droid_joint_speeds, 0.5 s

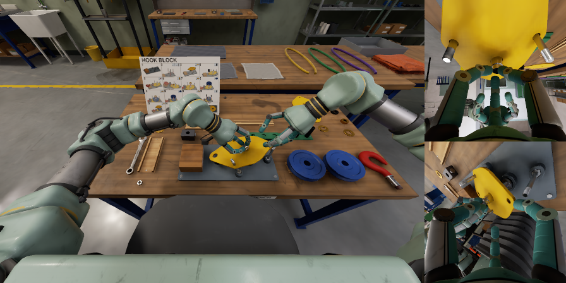R joints 72 61 -63 114 -97 91 -7, 435 -200 984, 0 59 -81, -87 -40 -29, 64, tips 0 -38 147, 38 23 147, -33 19 146. L joints 70 21 -73 111 -121 69 95, 438 -117 947, 3 -72 -70, 88 35 -33, 12, tips 0 14 146, 12 -7 146, -12 -7 146. Torso joints 336. Base. Head 0 50. Camera 103 -2 1366, 64 0 -77, 0 -100 0

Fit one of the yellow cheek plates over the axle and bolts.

[-0.16, 0.10, 0.12, -0.08, 0.26, -0.15, -0.19, 0.66, 0.000, 0.000, 0.000, -0.010, -0.006, -0.004, 0.000, 0.000, 0.000, 0.00, -0.03, -0.01, -0.02, -0.02, 0.00, 0.01, 0.90, 0.000, 0.000, 0.000, 0.000, 0.000, 0.000, 0.000, 0.000, 0.000, 0.000, 0.000, 0.000, 0.000, 0.00, 0.00]
